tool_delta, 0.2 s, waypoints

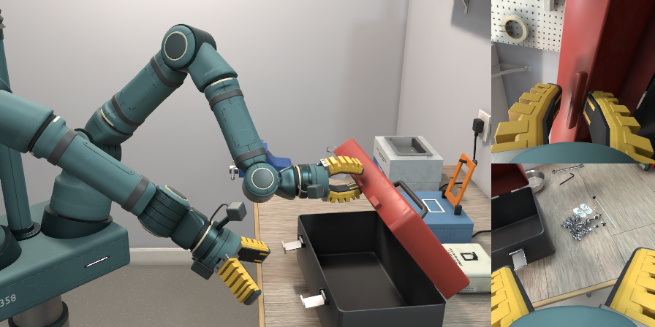R 23 533 833, 82 56 -13, -15 0 -99, 87. L 221 466 1090, 99 0 11, 0 100 0, 26. Camera 764, 0 37 93, 100 1 0

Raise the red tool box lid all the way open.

R500500500 L501495514500500500499
